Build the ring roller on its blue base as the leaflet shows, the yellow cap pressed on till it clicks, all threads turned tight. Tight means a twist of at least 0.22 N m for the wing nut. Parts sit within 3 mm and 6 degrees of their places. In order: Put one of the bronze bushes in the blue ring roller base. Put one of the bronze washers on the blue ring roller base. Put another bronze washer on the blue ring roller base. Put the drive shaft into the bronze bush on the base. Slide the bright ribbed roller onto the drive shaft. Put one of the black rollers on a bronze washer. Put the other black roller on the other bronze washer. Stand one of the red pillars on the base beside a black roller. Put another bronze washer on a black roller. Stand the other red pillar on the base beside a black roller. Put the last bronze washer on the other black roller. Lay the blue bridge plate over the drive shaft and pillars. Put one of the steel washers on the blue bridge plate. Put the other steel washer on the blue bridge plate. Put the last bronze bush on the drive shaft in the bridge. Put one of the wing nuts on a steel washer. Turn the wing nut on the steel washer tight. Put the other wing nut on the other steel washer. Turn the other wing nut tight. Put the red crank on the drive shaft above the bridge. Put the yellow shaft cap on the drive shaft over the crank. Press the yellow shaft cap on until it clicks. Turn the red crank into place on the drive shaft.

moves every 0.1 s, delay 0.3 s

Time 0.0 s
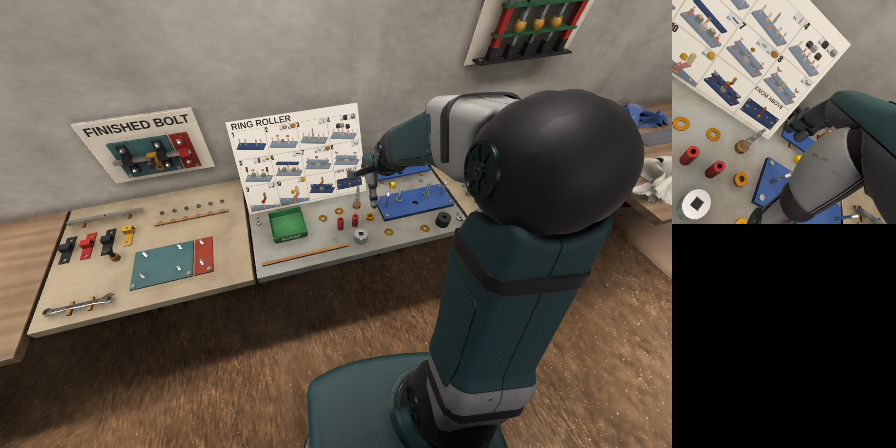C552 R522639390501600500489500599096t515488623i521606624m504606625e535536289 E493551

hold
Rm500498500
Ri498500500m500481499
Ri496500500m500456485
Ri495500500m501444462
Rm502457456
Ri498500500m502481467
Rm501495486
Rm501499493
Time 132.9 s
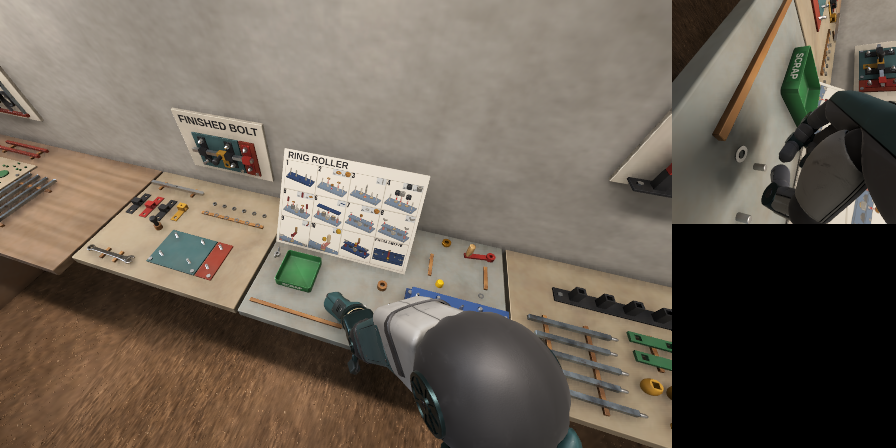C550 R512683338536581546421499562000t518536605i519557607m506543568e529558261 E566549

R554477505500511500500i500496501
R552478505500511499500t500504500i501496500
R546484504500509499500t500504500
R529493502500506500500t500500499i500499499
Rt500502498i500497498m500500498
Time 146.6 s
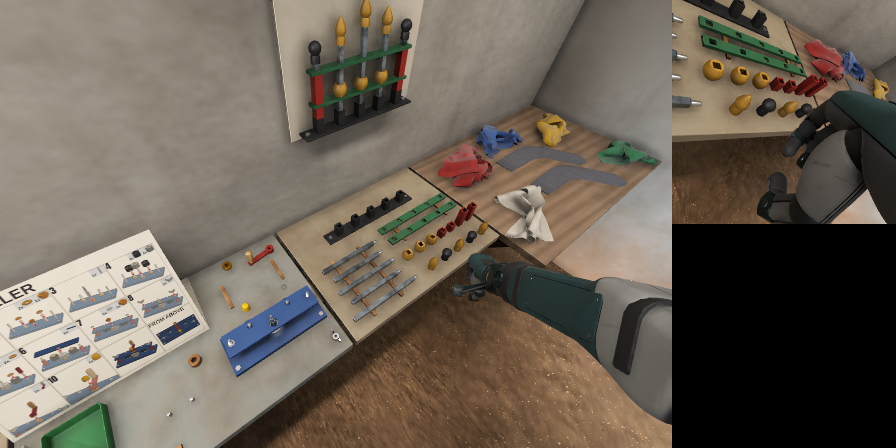C550 R580662337505600499522500598011t517529607i517565608m507544574e555548249 E566549

B494501435
B495501441
B495501447
B495501453
R500500500 B496501459
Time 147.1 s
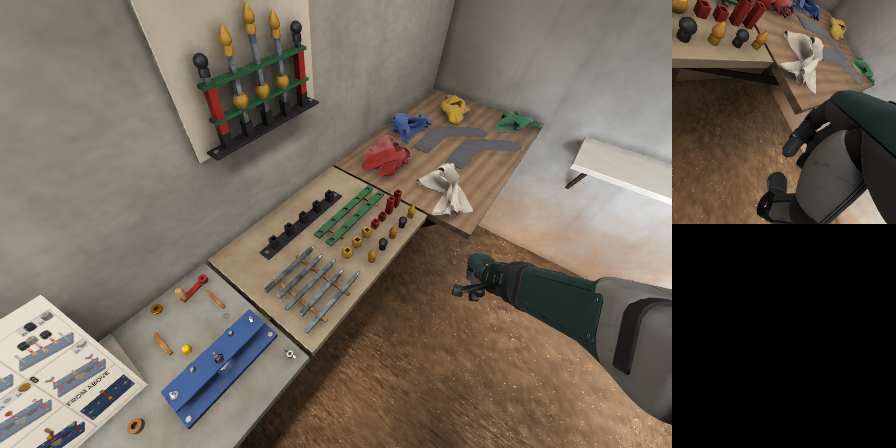C550 R580662337505600499522500598011t517529607i517565608m507544574e557548248 E566549

B497500466
R500500500 B498500473
B498500481
R499499500 B499500489
B498500497
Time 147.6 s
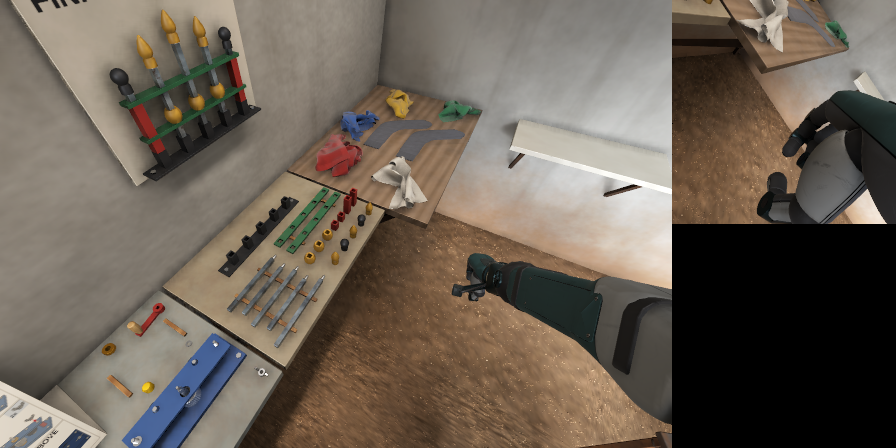C550 R580662338505600499522500598011t517529607i517565608m507544574e556548249 E566549

B494500506
B485500518
B474500532
R497499500 B463499544
B455498555
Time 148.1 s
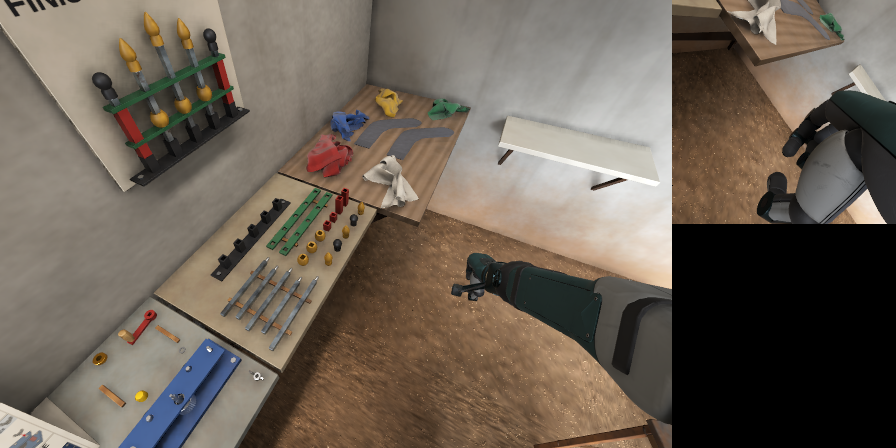C550 R580662338505600499522500598011t517529607i517565608m507544574e556548248 E566549

B448497563
R500500499 B442496570
B436495575
R499499499 B432495578
R499499499 B430494580
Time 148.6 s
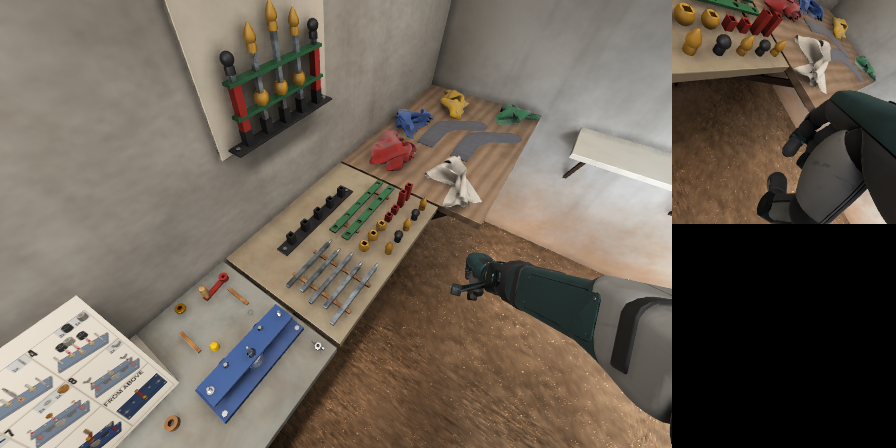C550 R580662338505600499522500598011t517529607i517565608m507544574e556548248 E566549

B430494581
B431494578
B434495573
B437495569
B443496563
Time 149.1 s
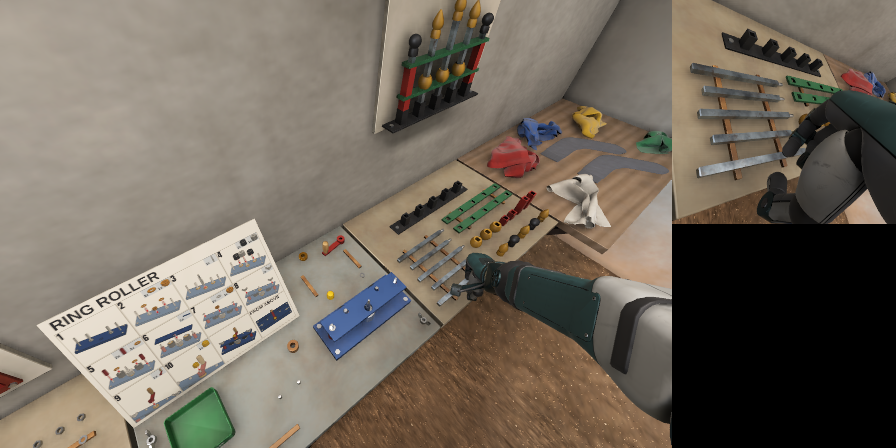C550 R580662338505600499522500598011t517529607i517565608m507544574e561548249 E566549

B450496555
B457497546
R501500500 B466498535
B476498524
R502500500 B486498515
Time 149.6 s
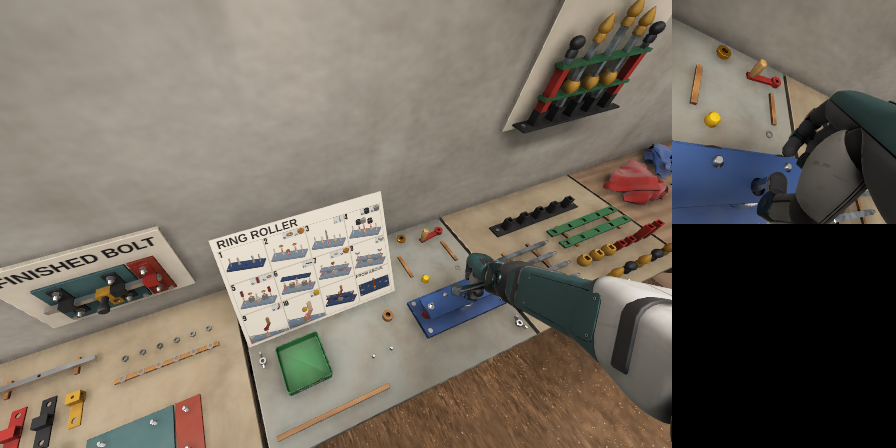C550 R580662338505600499522500598011t517529607i517565608m507544574e557548248 E566549

R502501500
hold
hold
hold
hold
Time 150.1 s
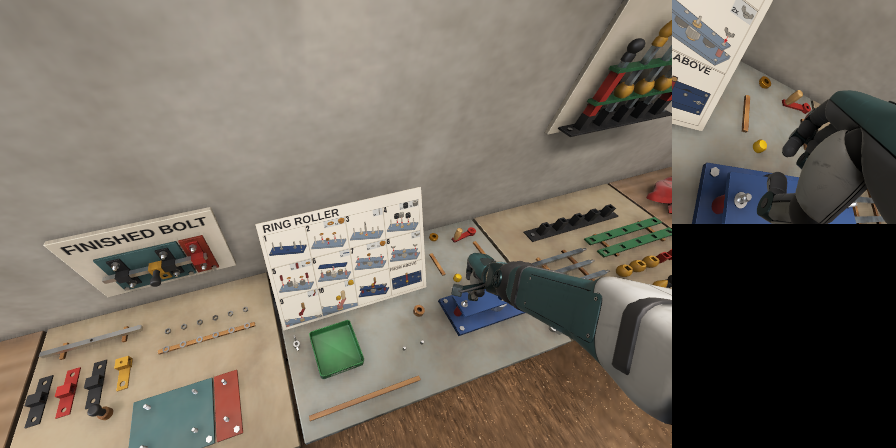C550 R580662338505600499522500598011t517529607i517565608m507544574e557548248 E566549

hold
hold
hold
R509505507501504501500 B500500500
R518510514501507503500
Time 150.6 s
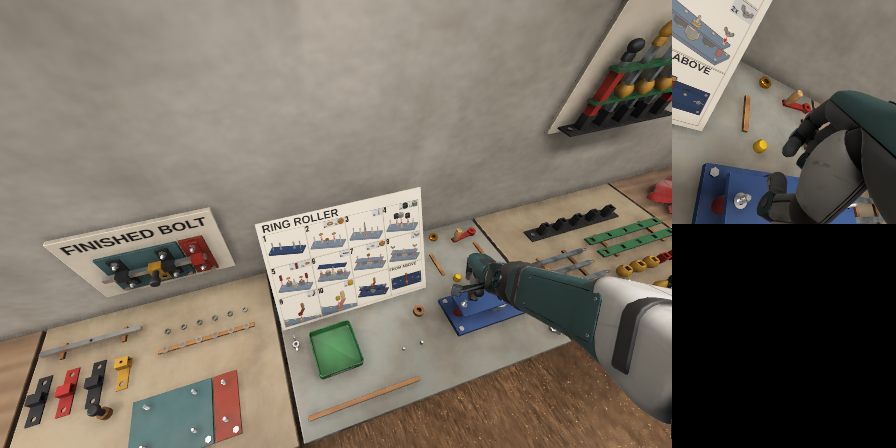C550 R580662338505600499522500598011t517529607i517565608m507544574e556548248 E566549

R527515522502511505500
R533518526503513506500
R536520527503513506500
R537520527503513506500
R536520528504513506500
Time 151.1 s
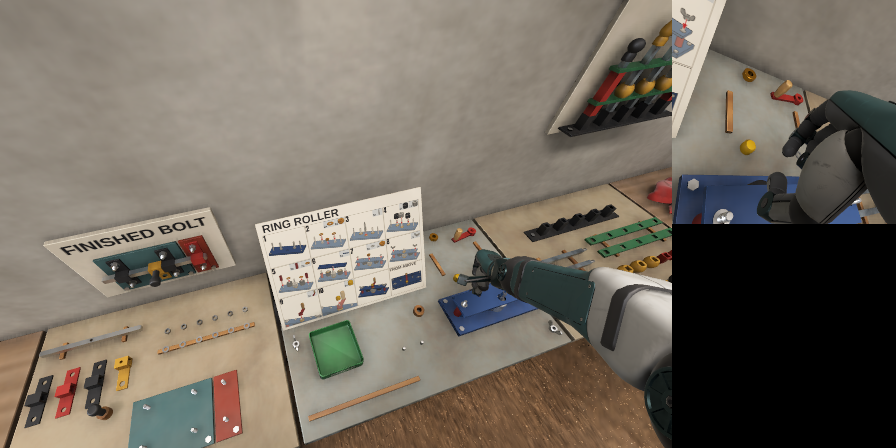C550 R592669348498600502538499592011t517529607i517565608m507544574e562556256 E566549

R536520527504513506500
R537520527505513505500
R536520527505512505500
R531521523504511505500
R525522518503508504500
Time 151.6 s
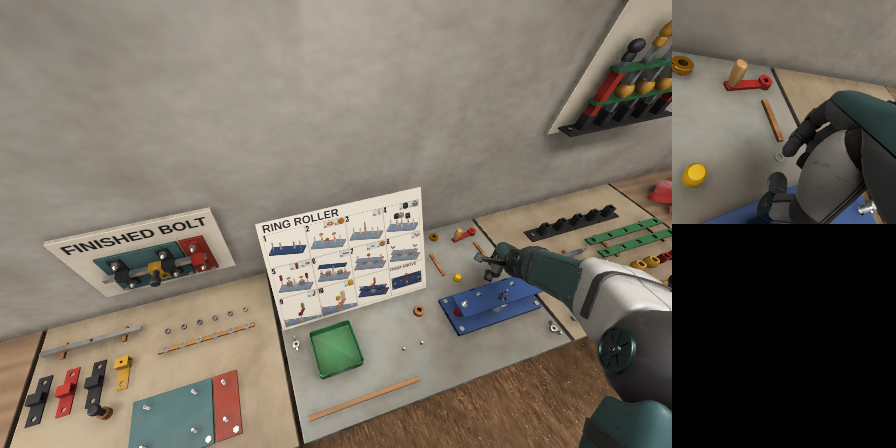C550 R608679361489599508557500582011t517529607i517565608m507544574e572573268 E566549

R515519510502505502500
R506514503
R501506500
R500502499
hold
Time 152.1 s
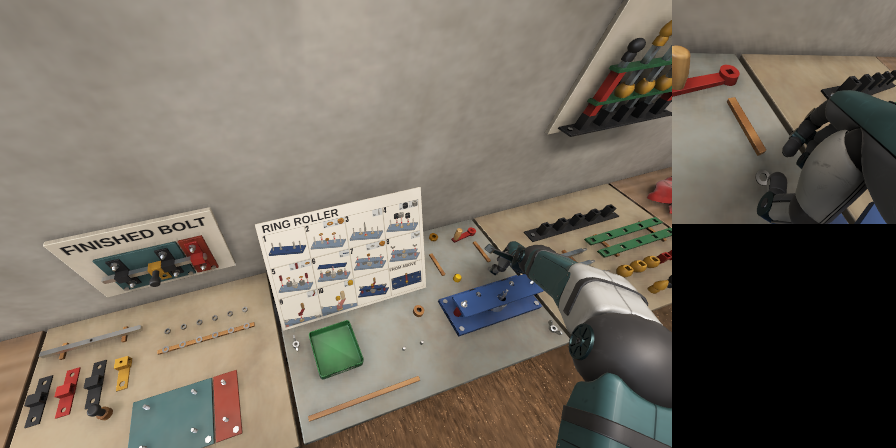C550 R618689369484598514567500574011t517529607i517565608m507544574e578587273 E566549

hold
R499508502
R498516503500499500500
R498518503
R499514501
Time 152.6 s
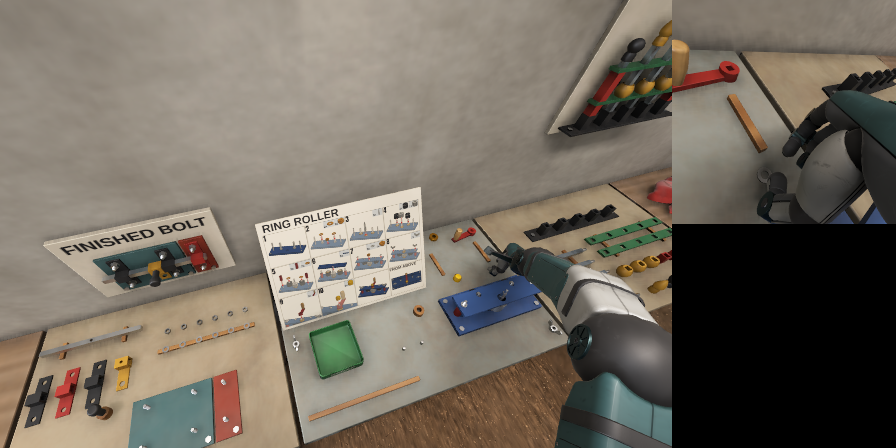C550 R618692370484598514567500575011t517529607i517565608m507544574e578588274 E566549

R499507500
hold
R500501500
Rt501505500i501495500
hold
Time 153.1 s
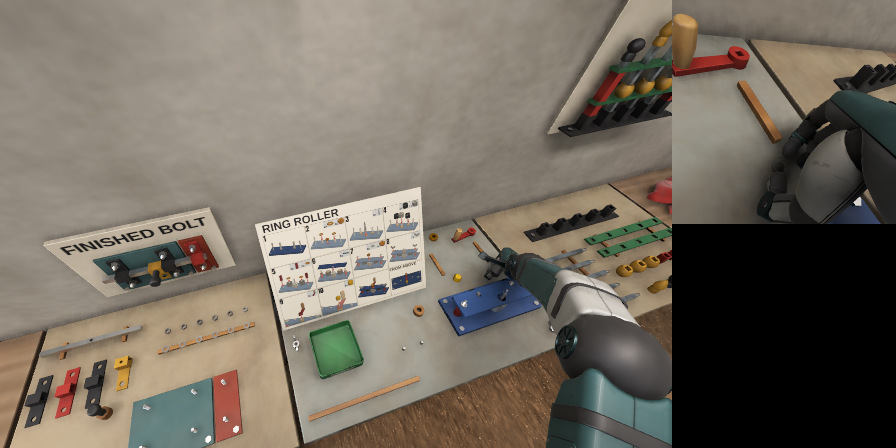C550 R618696370485598514566500575011t517529607i517565608m507544574e578593275 E566549

Ri501495500
Ri500495500
Ri501495500
Ri500497500
Rt500499499i501498499m500500499
Rt500502498i500497498m500500497
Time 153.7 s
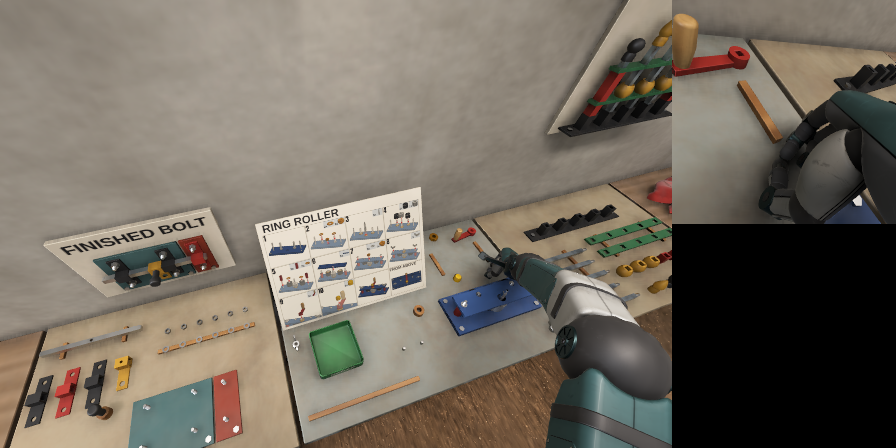C550 R618696370485598514566500575003t518533607i518559608m507544574e579593275 E566549

R500500500
R500496500t500504498i500496498m500500497
R500490500m500500497
R501482498t500503499m500500497
R503474494500501500500t500501499i501497498m500500497
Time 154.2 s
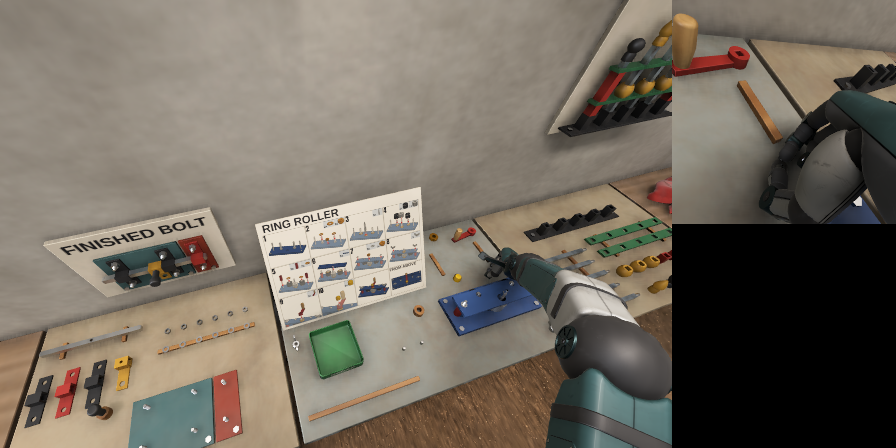C550 R618696370485598514566500575003t518533606i518558608m507544571e578593275 E566549

R511467484500502500500
R518463473500504500500
R521463467500506500500t499502499i500497499
R522465465500506500500
R521473467500505500500
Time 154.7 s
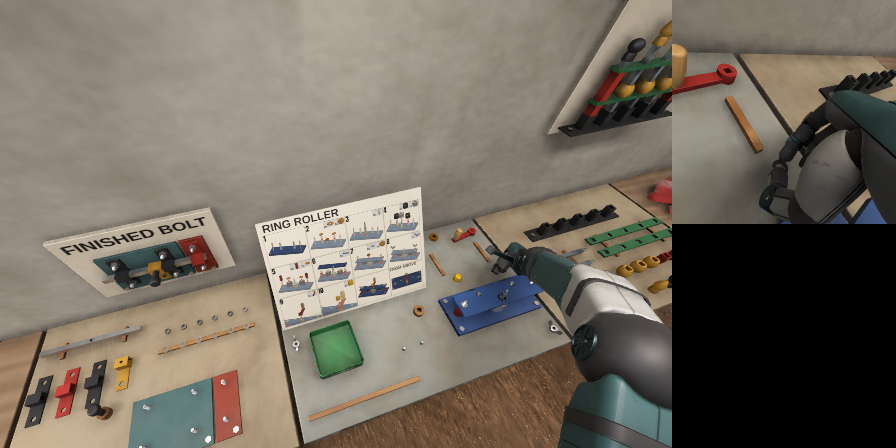C550 R621684365485598514568500573003t518533607i519558608m507544567e579580269 E566549

R519483472499505500500i501496498
R511497483t500503498
R504507494t500502499
R502507499
R501503500
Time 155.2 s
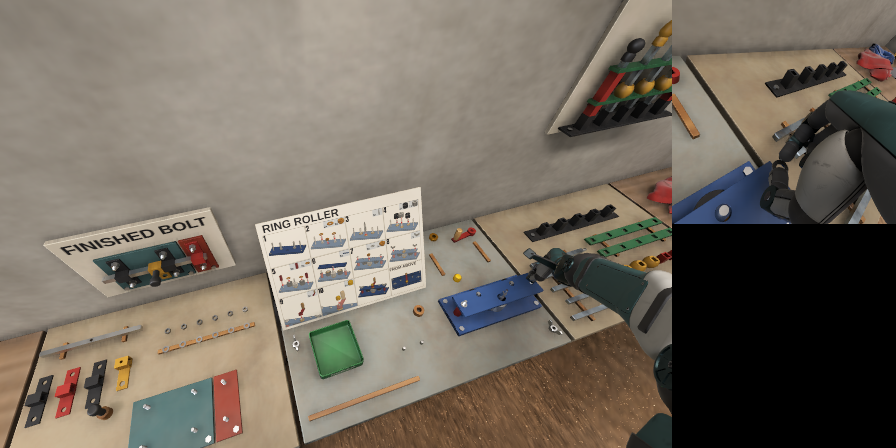C550 R631670349487598516575499566003t518533607i518558608m507544567e580567259 E566549

Rm500500501
hold
hold
R500502500
R500505501
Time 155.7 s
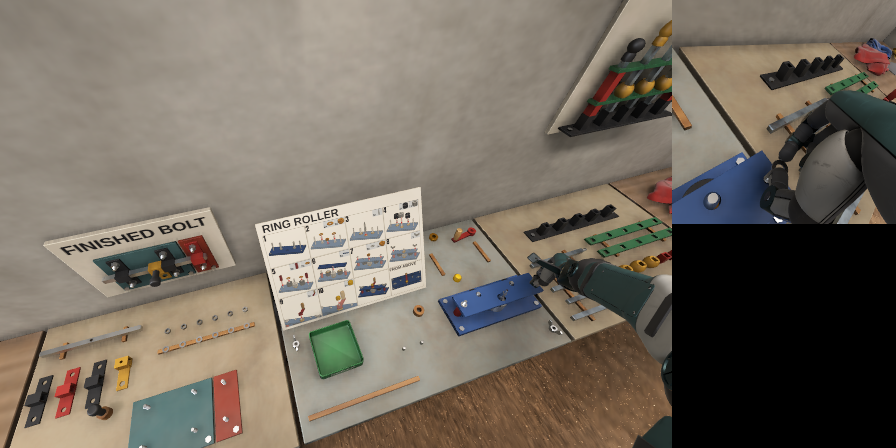C550 R631672349487598516575500566003t518533607i519558608m507544568e581568260 E566549

R500508501
R500509501
R500509500
R500510500
R500509500
R500506500
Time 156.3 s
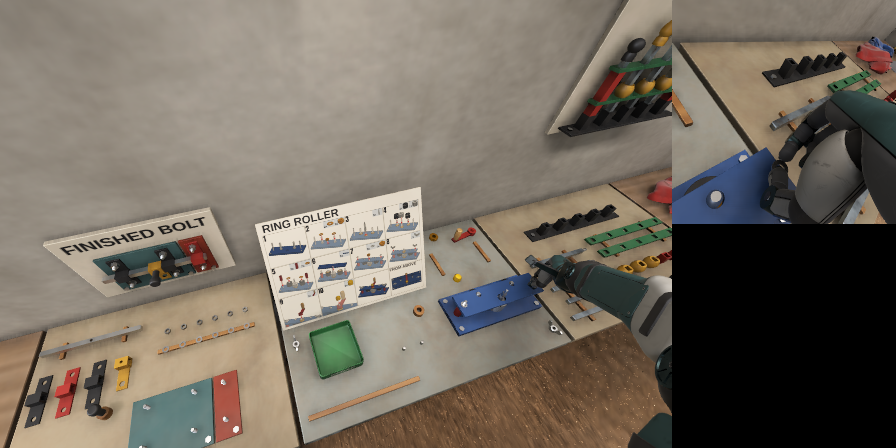C550 R631675349487598516575500566003t518533607i519558608m507544568e581570261 E566549

hold
hold
hold
Rt500501499i500499499
Rt500499500i500499500
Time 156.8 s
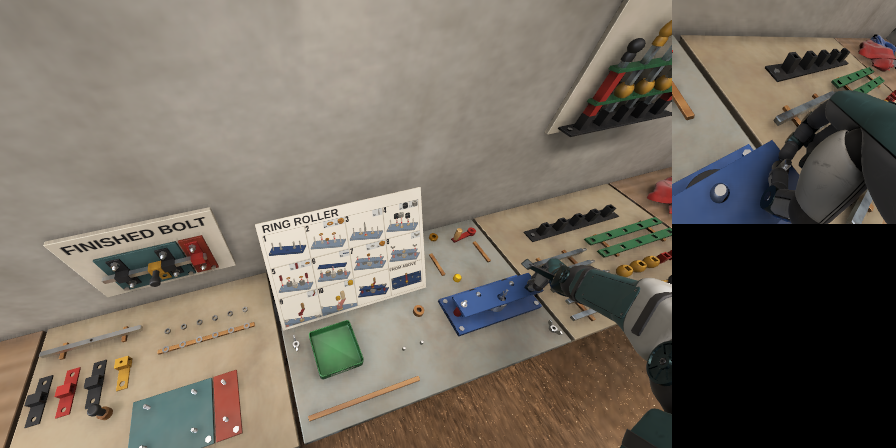C550 R631679349487598516575500566003t518533607i519558608m507544568e582572262 E566549

Rt500498500i500502500
Rt500495501i500504500
Rt500496500i499507500m500500502
Rm500500504
Rt500500499m500500504
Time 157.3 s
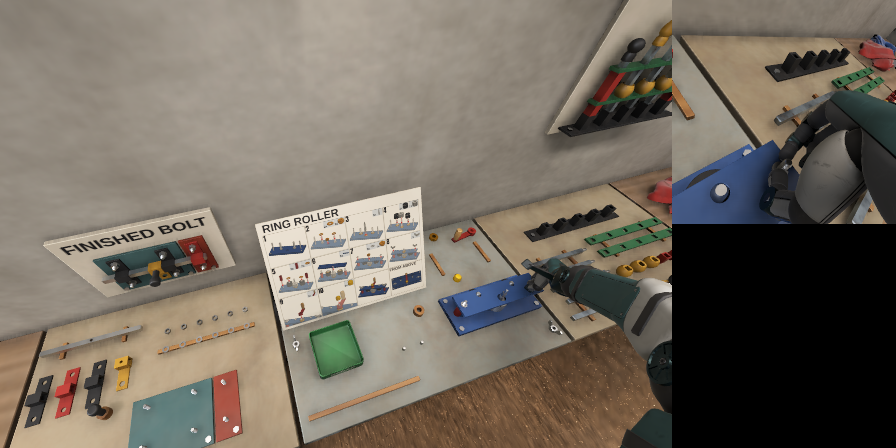C550 R631679349487598516575500566008t518530607i518561608m507544568e582572262 E566549

Rm500500504
R500498500
R500495500
R498490501
R495487504501500500500
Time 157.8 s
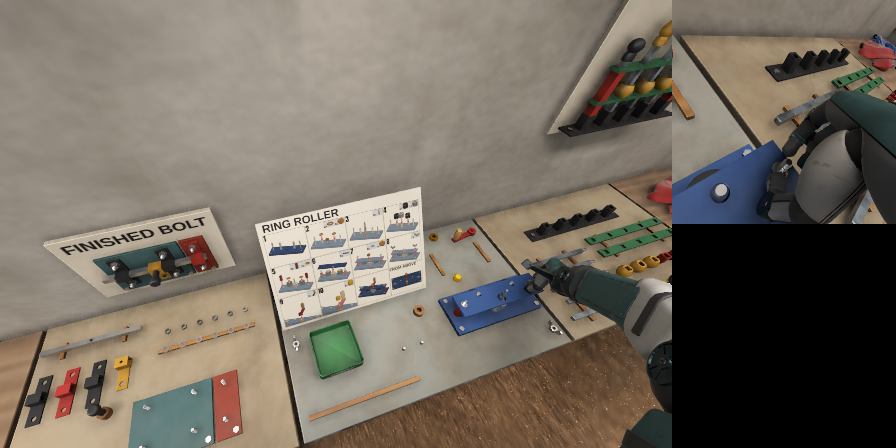C550 R631678349487598516575500566011t518529606i518565608m507543574e582572262 E566549

R487490512501499501500t499494501i499506499
R476497523502498502500
R468502531503497502500t499495500
R465504534503497503500
R464504535503497503500
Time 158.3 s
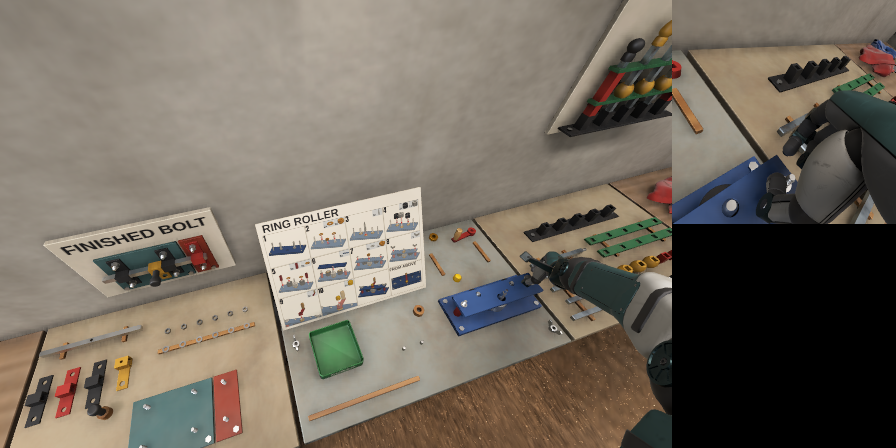C550 R626674354485597517574500567017t517525607i517569608m507544574e579571263 E566549

R464505535504497503500
R464505535504498503500
R463505534503498503500
R463505534503498503500
R464505535503498503500
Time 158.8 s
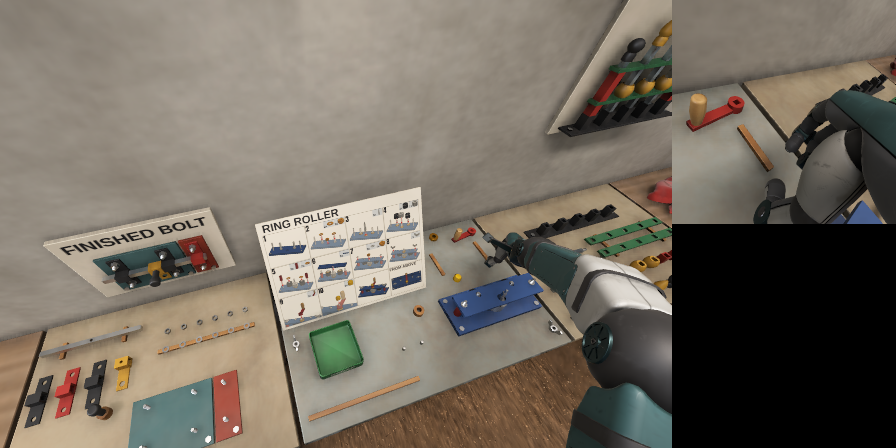C550 R607676373479595522570499571020t516523607i517571607m507544574e572578271 E566549

R464505535503498504500
R464506535503498504500
R469511529503499503500
R477519521503499502500
R486521512
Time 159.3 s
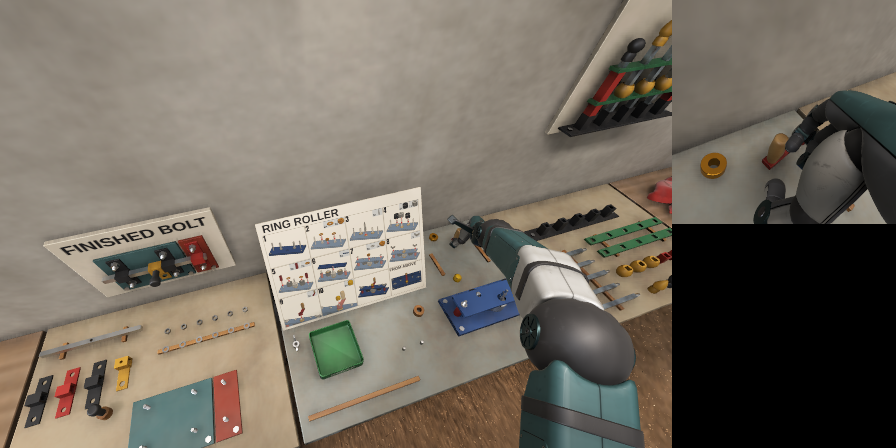C550 R586680394471592525567500574020t516523607i517571607m507544574e565591280 E566549

R494517505
R499509501
hold
R500501500500500500500
hold
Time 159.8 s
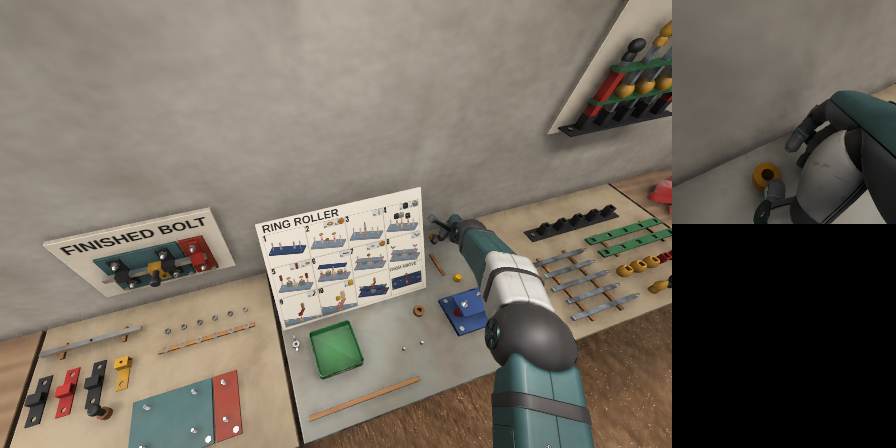C550 R582688398470591527567500575020t516523607i517571607m507544574e562602283 E566549

hold
R497507503
R494515505500499500500
R495518504
R498514502
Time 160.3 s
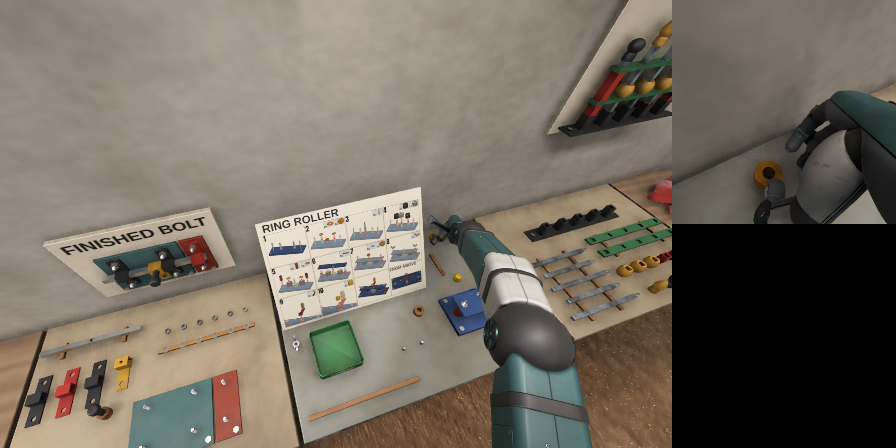C550 R581689399470591527566500575020t516523607i517571607m507544574e562603284 E566549

R499507500
hold
R500500500
Rt501505500i501495500
hold
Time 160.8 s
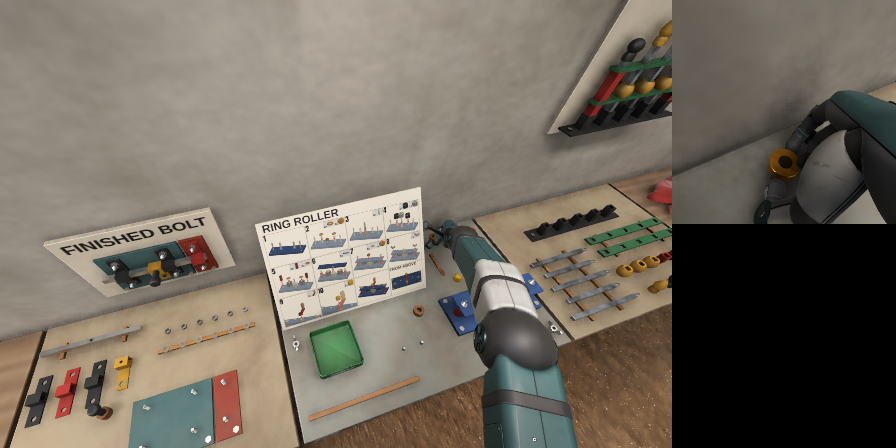C550 R580695400469591527566500575020t516523607i517571607m507544574e562609285 E566549

hold
Ri500495501
Rt500498499i500499499
Rt500500499i500497499m500500498
Rt500504498i501496497m500500497
Rm500500497
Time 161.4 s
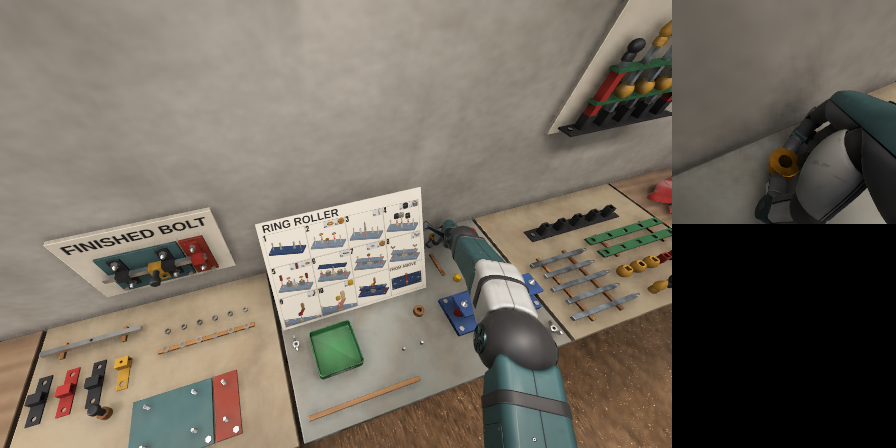C550 R580695400469591527566500575013t517527607i517566608m507544574e562609285 E566549

R500498500t501506498i501495498m500500497
R500494500m500500497
R500489499m500500497
R501481496m500500497
R504475491500501500500t500504499i501494498m500500497
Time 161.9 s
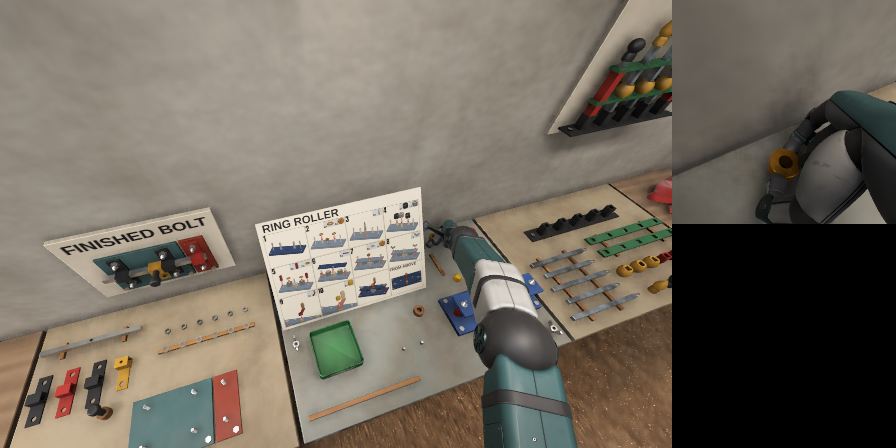C550 R580695400469591527566500575012t517527606i518565607m507544570e562609285 E566549

R511472477500502500500
R518474461500504500500m500500497
R521476452500505500500
R522478451499505500500
R522480451499505500500m500501498
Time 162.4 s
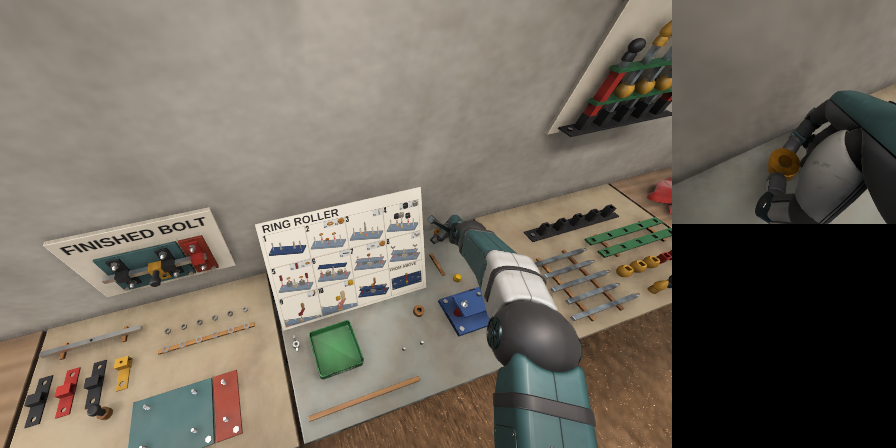C550 R583684393470591528568500574012t518528606i518565607m507544566e563589279 E566549

R522480450499506500500
R523479450499506500500
R523479451499506500500
R523480451499507500500
R522481451499507500500
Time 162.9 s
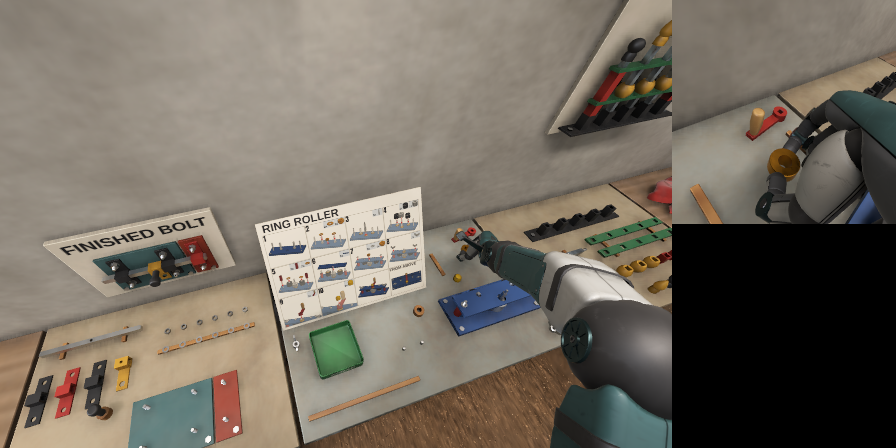C550 R594672367473591531575499567012t518528606i518565608m507545563e566566265 E566549

R520486455499507500500
R518493462499506500500
R512503477
R505510492
R501509499
